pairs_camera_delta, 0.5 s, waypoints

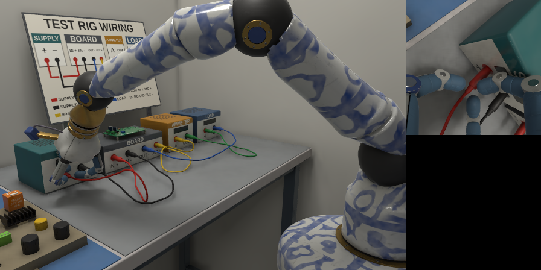R -307 94 777, -42 70 57, 29 -50 82, 18, tips 0 -20 133, 12 7 130, -16 9 132. Base. Camera 323, 0 -97 -25

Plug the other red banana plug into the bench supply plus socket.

position x=+17 y=-31 z=-23 rotation rx=+0.0 ry=+0.8 rz=-0.4 grip=+18 thumb thumb_x=+0 thumb_y=-3 thumb_z=+0 index index_x=+16 index_y=+9 index_z=+4 middle middle_x=-5 middle_y=+3 middle_z=+0 | base forward=+0 left=+0 turn_left=+0.0
